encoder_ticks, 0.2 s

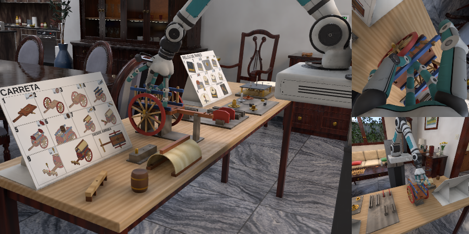R joints -9 33 107 -15 16 114, 673 82 987, 41 0 -91, -3 -100 -1, 5, tips 0 -10 146, 89 -29 145, 6 8 146, -6 9 146, -94 -31 143. Torso joints 764. Base. Camera -82 1272 1276, 46 -85 -27, -88 -48 3
1944,2427,3268,1878,2226,3350,5,0,-10,146,89,-29,145,6,8,146,-6,9,146,-94,-31,143,764,0,0,2048

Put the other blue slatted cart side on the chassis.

1944,2428,3268,1877,2226,3352,0,0,5,137,89,-29,145,-1,-5,137,1,-3,138,-94,-30,144,764,0,0,2048
